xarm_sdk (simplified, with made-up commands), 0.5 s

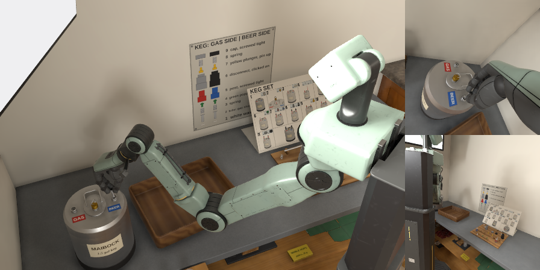R 667 263 1060, 0 0 -100, 93 35 0, 3, tips 20 45 148, 31 68 150, 8 67 150, -14 52 67. Base. Camera -234 819 2115, 51 -58 -64, -76 -64 -3
arm.set_servo_cartesian([666.6, 263.2, 1059.5, 179.9, 0.0, 110.8])
arm.set_gripper_position(24)
arm.move_thumb(19.8, 44.9, 148.1)
arm.move_index(30.6, 67.5, 149.9)
arm.move_middle(8.3, 66.9, 149.7)
arm.move_ring(-14.2, 52.2, 67.2)
base.move(0.0, 0.0, 0.0)

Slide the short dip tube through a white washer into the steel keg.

arm.set_servo_cartesian([667.5, 263.8, 1055.3, 179.9, 0.0, 110.8])
arm.set_gripper_position(0)
arm.move_thumb(20.7, 54.2, 145.4)
arm.move_index(29.2, 61.3, 147.8)
arm.move_middle(8.0, 62.9, 147.6)
arm.move_ring(-14.3, 52.3, 67.2)
base.move(0.1, 0.0, 0.0)
